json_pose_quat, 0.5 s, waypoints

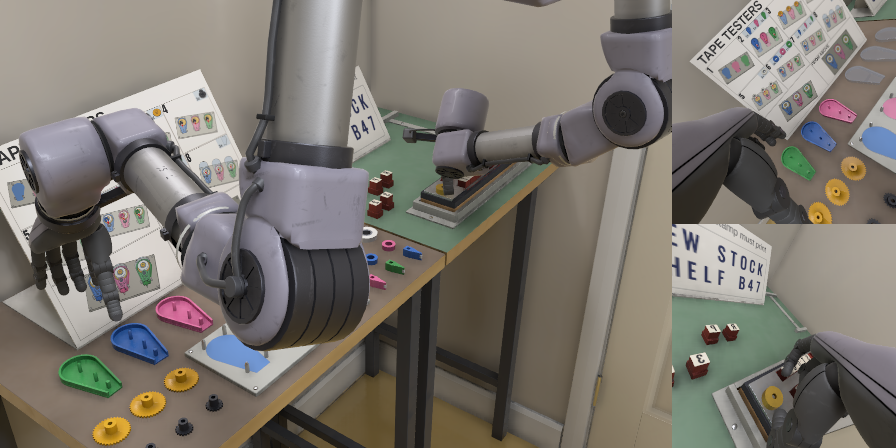R 333 -342 60, 8 -8 -99, 58 -81 11, 25, tips 13 18 109, 23 72 110, 5 43 69, -11 41 61, -27 39 54. L 338 334 167, -19 1 -98, -96 21 19, 96, tips 15 12 123, 26 -105 124, 5 -106 125, -16 -106 122, -40 -102 103. Base. Camera -403 660 708, 61 -60 -51, -71 -71 -2
{"right": {"position": [0.333, -0.342, 0.060], "rotation": [0.049, 0.950, 0.307, 0.028], "gripper": 0.025, "thumb": [0.013, 0.018, 0.109], "index": [0.023, 0.072, 0.110], "middle": [0.005, 0.043, 0.069], "ring": [-0.011, 0.041, 0.061], "little": [-0.027, 0.039, 0.054]}, "left": {"position": [0.338, 0.334, 0.167], "rotation": [0.072, 0.625, -0.775, -0.064], "gripper": 0.096, "thumb": [0.015, 0.012, 0.123], "index": [0.026, -0.105, 0.124], "middle": [0.005, -0.106, 0.125], "ring": [-0.016, -0.106, 0.122], "little": [-0.040, -0.102, 0.103]}, "base": [0.000, 0.000, 0.000]}

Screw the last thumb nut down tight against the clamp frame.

{"right": {"position": [0.338, -0.362, 0.142], "rotation": [0.015, 0.854, 0.520, 0.012], "gripper": 0.030, "thumb": [0.015, 0.016, 0.109], "index": [0.024, 0.076, 0.110], "middle": [0.005, 0.043, 0.074], "ring": [-0.011, 0.040, 0.066], "little": [-0.027, 0.037, 0.059]}, "left": {"position": [0.338, 0.334, 0.166], "rotation": [0.070, 0.626, -0.774, -0.063]}, "base": [0.000, -0.001, 0.000]}
